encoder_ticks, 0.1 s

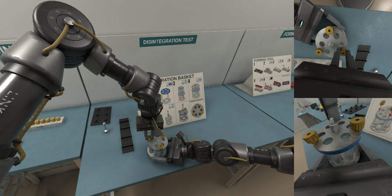R joints 64 39 -102 109 -3 -2 -120, 478 -16 16, 21 90 -39, 97 -23 0, 95. L joints 121 -5 -132 102 -41 22 -155, 485 27 101, 0 0 -100, -18 98 0, 18. Torso joints 753. Base. Camera 137 7 584, 80 7 -59, 9 -100 0
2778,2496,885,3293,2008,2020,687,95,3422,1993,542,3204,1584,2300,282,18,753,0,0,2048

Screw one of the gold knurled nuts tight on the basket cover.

2778,2496,884,3291,2007,2023,687,85,3410,2002,561,3201,1558,2294,409,33,753,0,0,2048
